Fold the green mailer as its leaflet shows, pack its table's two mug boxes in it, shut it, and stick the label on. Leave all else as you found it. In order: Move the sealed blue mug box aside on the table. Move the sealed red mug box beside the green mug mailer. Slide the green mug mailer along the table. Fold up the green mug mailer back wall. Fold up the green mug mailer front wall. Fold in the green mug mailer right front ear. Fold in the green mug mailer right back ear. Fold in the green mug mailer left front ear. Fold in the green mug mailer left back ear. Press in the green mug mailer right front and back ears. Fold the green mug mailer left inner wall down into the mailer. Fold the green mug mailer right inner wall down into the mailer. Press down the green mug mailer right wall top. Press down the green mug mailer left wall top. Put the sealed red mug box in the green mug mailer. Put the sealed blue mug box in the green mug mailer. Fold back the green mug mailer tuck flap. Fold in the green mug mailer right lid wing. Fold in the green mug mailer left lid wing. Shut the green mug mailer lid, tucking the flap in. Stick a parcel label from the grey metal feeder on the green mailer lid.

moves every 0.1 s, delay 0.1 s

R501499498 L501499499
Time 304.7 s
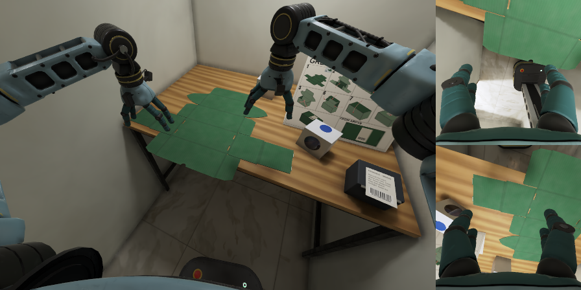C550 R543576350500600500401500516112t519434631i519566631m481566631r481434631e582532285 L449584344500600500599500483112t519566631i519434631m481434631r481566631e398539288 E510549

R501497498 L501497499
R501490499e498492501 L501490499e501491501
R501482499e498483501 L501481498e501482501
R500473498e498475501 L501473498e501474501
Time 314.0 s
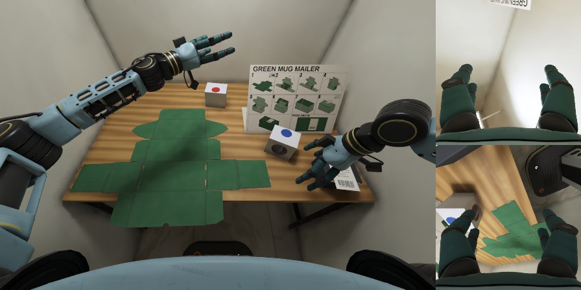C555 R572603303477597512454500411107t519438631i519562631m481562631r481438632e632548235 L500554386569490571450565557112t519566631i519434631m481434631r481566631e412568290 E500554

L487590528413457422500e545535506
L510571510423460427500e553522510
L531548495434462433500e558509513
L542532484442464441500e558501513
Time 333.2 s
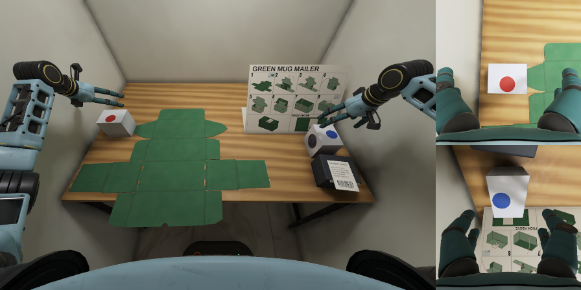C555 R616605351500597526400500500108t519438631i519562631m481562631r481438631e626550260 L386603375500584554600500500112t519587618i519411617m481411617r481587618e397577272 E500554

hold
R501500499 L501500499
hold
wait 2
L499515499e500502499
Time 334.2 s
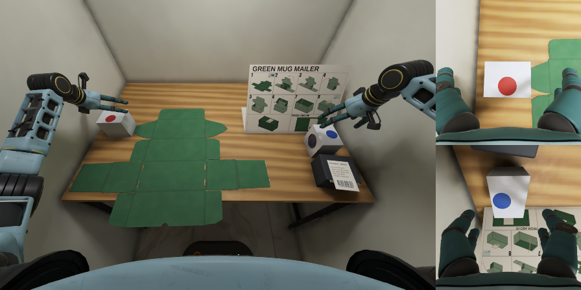C555 R616605351500597526400500500108t519438631i519562631m481562631r481438631e626550260 L386613376500584554600500500112t519587618i519411617m481411617r481587618e397579271 E500554

L500544498
R500499498 L500531498
hold
hold
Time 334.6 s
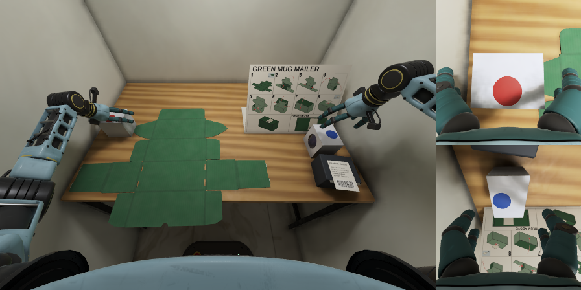C555 R616605351500597526400500500108t519438631i519562631m481562631r481438631e626550260 L386628376500584554600500500112t519587618i519411617m481411617r481587618e400583270 E500554

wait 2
Lt500494503i500506503m500504502r500494503
hold
Lt500494503i500506503m500504502r500494503
Lt500494504i500505504m500505503r500494504
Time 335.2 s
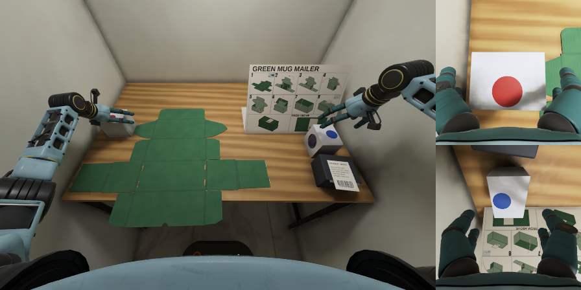C555 R616605351500597526400500500108t519438631i519562631m481562631r481438631e626550260 L386628376500584554600500500112t519583620i519416620m481414619r481583620e400583270 E500554

Lt500495504i500506504m500505503r500494504
Lm500505503
Lt500496503i500506504m500504503r500496503
Lt500495504i500505504m500504503r500496503
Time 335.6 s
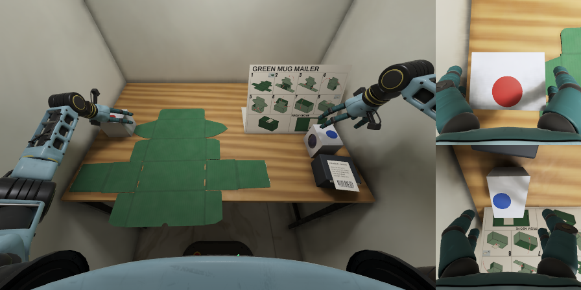C555 R616605351500597526400500500108t519438631i519562631m481562631r481438631e626550260 L386628376500584554600500500112t519577625i519422624m481419622r481577624e400583270 E500554

Lt500494503i500505503m500506504r500496503
Lt500494503i500506503m500507504r500496503
Lt500493503i500507503m500507504r500495503
Lt500496503i500505503m500501501r500500499
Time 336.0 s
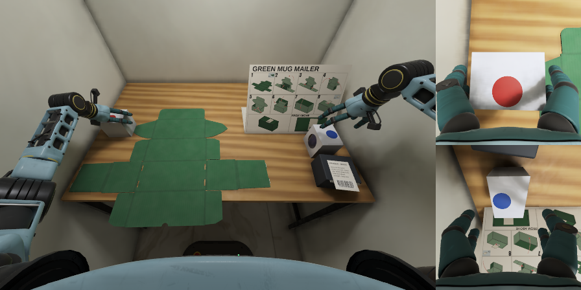C555 R616605351500597526400500500108t519438631i519562631m481562631r481438631e626550260 L386628376500584554600500500112t519571628i519427627m481424625r481573627e400583270 E500554

Lt500497502r500500499
Lt500496501i500503502
Lt500494500i500504501r500501499
Li500505501m500501500r500502499
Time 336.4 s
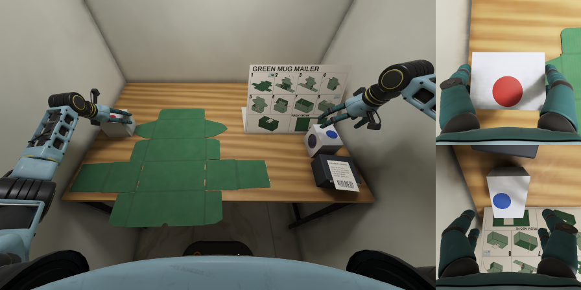C555 R616605351500597526400500500108t519438631i519562631m481562631r481438631e626550260 L386628376500584554600500500112t519564631i519433631m481424626r481573626e400583270 E500554

Lt500501500i500505500
Lt500498501i500503502m500506503r500500501
Lt500494502i500508503m500510505r500494503
Lt500489503i500513504m500514506r500488505
Lt500489503i500515504m500513505r500488505
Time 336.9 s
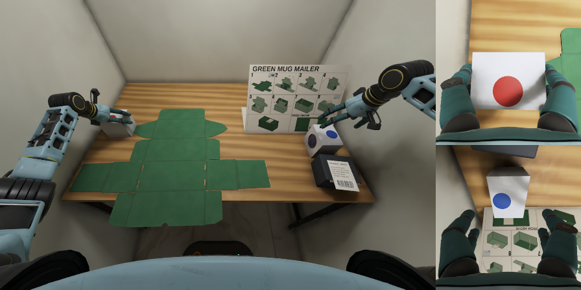C555 R616605351500597526400500500108t519438631i519562631m481562631r481438631e626550260 L386628376500584554600500500110t519562631i519436632m481428627r481573627e400583270 E500554

Lr500491503
Lm500510504r500494502
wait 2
L500496499
L499492499
L496490501
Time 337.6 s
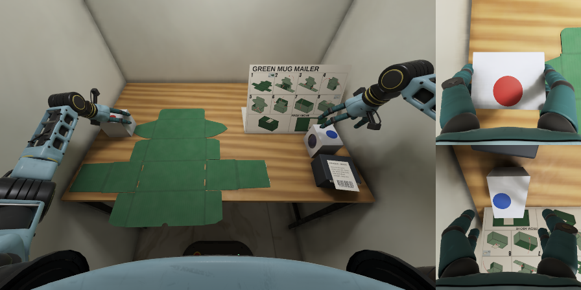C555 R616605351500597526400500500108t519438631i519562631m481562631r481438631e626550260 L386627376500584554600500500107t519561632i519438632m481430628r481568628e400583270 E500554

L493489502
L490492503
L489494503500501500500
L489498503i500514503m500508503r500496502
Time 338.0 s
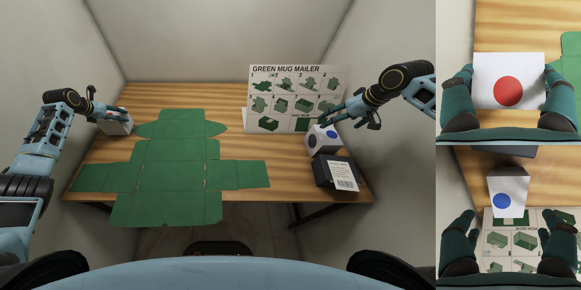C555 R616605350500597526400500500108t519438631i519562631m481562631r481438631e626550260 L383625377500584554600500500107t519561632i519438632m481430628r481568628e400581272 E500554

L490501502
L494505501
L497507500
L499506499
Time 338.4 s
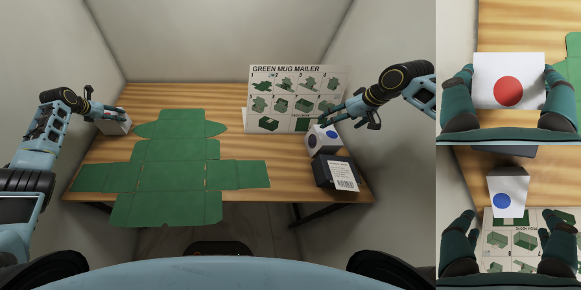C555 R616605350500597526400500500108t519438631i519562631m481562631r481438631e626550260 L380626378501584554600500499106t519561632i519438632m481431629r481569628e401580274 E500554

Lt500490502i500513503m500506502
hold
hold
L501501499
L501503499
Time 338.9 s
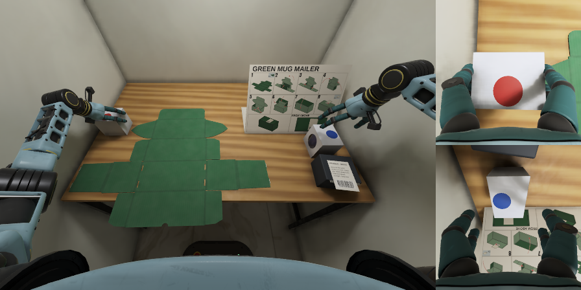C555 R616605350500597526400500500108t519438631i519562631m481562631r481438631e626550260 L380627378500584554600500499106t519561632i519438632m481431628r481569628e402580274 E500554

hold
hold
hold
Li500515504
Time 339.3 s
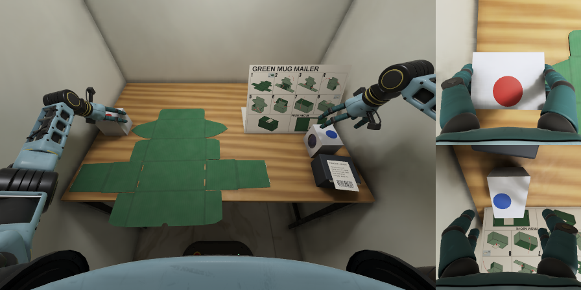C555 R616605351500597526400500500108t519438631i519562631m481562631r481438631e626550260 L380628379500584554600501499106t519560632i519438632m481430628r481569628e402581275 E500554

hold
L499503499t500492502i500511503m500505502r500497501
Lt500497501i500504501m500502501r500499500
Lt500501500i500499500m500499499r500501500
Lt500503500i500497499m500497498r500503500
L499502498t500505500i500495499m500495497r500505499
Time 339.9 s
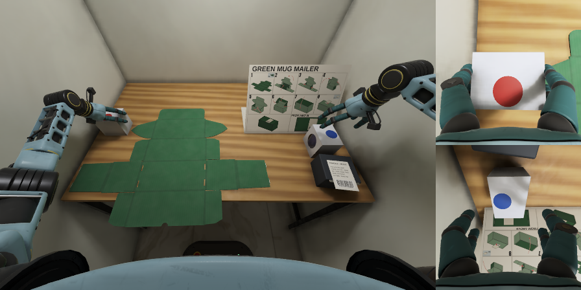C555 R616605351500597526400500500108t519438631i519562631m481562631r481438631e626550260 L380628379500584554600501499110t519562631i519436631m481429627r481571628e402581275 E500554

Lt500514494i500488494m500486492r500508495
Lt500515492i500488493m500484490r500506496
Lt500510494i500493495m500491495r500503497
L500499499t500502498m500501500r500499500
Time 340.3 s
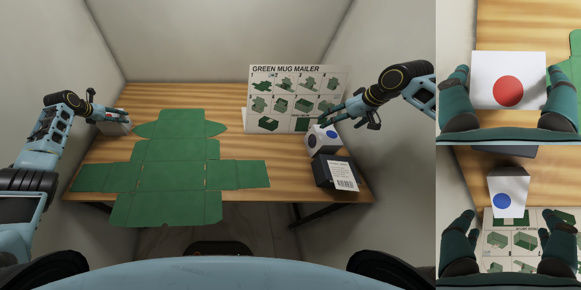C555 R616605351500597526400500500108t519438631i519562631m481562631r481438631e626550260 L380629378500584554600500499112t519576626i519425626m481416620r481579624e402581275 E500554

Lm500506504r500497502
L500497499t500498501m500509506
L500486499
L500473499r500499501
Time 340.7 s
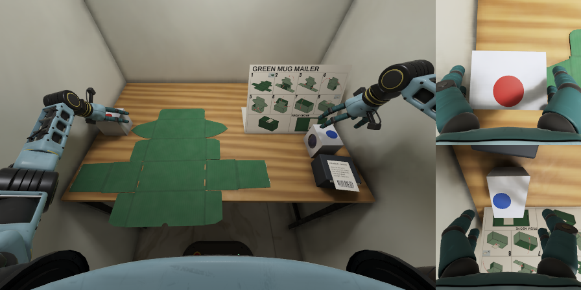C555 R616605351500597526400500500108t519438631i519562631m481562631r481438631e626550260 L380628378500584554600500499112t519576625i519425625m481420623r481577625e402581275 E500554

L500463498
L500463498
L500473498
L500486499
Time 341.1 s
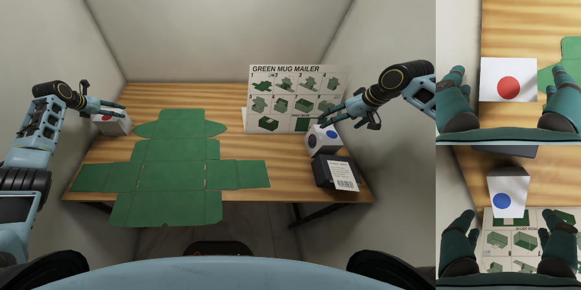C555 R616605351500597526400500500108t519438631i519562631m481562631r481438631e626550260 L380617378500584554600500499112t519576625i519425625m481424626r481576626e400578274 E500554

hold
hold
hold
hold
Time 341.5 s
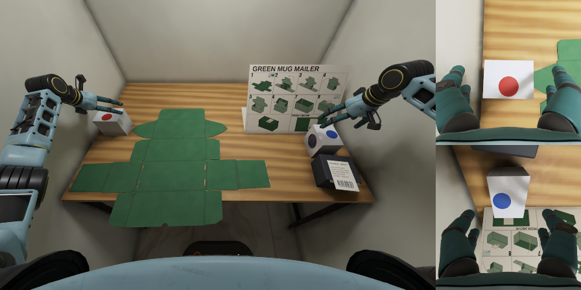C555 R616605351500597526400500500108t519438631i519562631m481562631r481438631e626550260 L380615378500584554600500499112t519576625i519425625m481425626r481576626e399577274 E500554

hold
Re498509502
Re498515502 Le500498501
Re497521503
Re497519502
